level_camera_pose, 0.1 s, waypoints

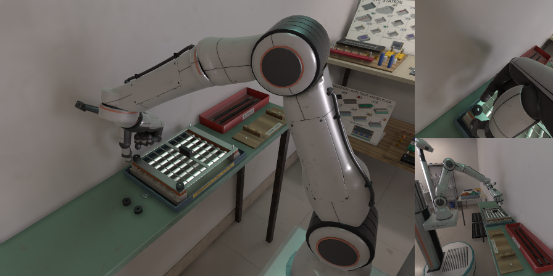R -241 607 785, -20 98 6, 29 0 96, 23, tips 21 35 176, 22 98 178, 9 62 105, -14 57 94, -31 55 85. Base. Camera 1570, -1 58 81, 100 2 0
R440652446480598506529500596023t500500500i500500500m500500500r500500500l500500500 B500500500

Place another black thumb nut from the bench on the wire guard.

R437651419481598506529500596023t501500500i500500501m500501499l500501499
